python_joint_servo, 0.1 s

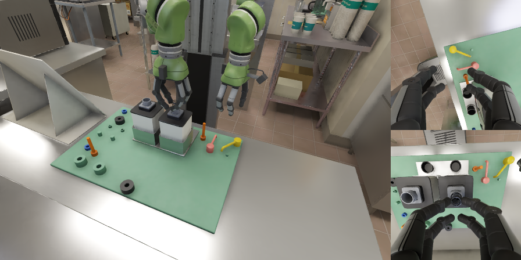R joints -32 1 60 46 127 138 76, 481 48 1023, 0 0 -100, 13 99 0, 17, tips 18 -16 147, 18 17 147, -18 11 145, -18 -10 145. L joints 4 -45 80 71 130 134 -76, 390 222 993, 0 0 -100, 93 -38 0, 59, tips 18 29 147, 18 -46 152, -18 -30 147, -18 30 146. Torso joints 847. Base. Camera 965 235 1353, -75 -17 -64, -25 97 4
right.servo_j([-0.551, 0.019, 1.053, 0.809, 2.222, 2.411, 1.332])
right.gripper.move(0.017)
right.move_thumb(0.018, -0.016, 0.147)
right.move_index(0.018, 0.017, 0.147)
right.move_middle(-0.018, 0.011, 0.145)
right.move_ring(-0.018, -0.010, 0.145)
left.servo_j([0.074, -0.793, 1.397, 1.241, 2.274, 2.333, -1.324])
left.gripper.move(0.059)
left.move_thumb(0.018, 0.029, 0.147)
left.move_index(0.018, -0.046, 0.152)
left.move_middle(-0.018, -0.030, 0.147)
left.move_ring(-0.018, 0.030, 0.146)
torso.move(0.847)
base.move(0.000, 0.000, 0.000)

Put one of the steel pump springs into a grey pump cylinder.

right.servo_j([-0.551, 0.015, 1.034, 0.823, 2.237, 2.391, 1.347])
right.gripper.move(0.002)
right.move_thumb(0.018, -0.014, 0.146)
right.move_index(0.018, 0.014, 0.146)
right.move_middle(-0.018, 0.014, 0.146)
right.move_ring(-0.018, -0.013, 0.145)
left.move_thumb(0.018, 0.030, 0.146)
left.move_middle(-0.018, -0.029, 0.147)
left.move_ring(-0.018, 0.029, 0.147)
